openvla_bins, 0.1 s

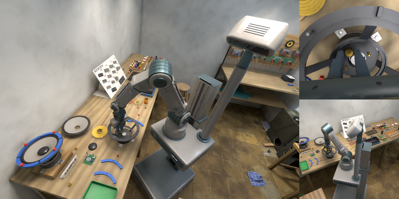R -203 206 950, -11 78 62, 70 -38 60, 19. Base. Camera 848, 10 -78 -62

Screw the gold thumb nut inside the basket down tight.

127 132 131 130 117 118 43 128 128 128
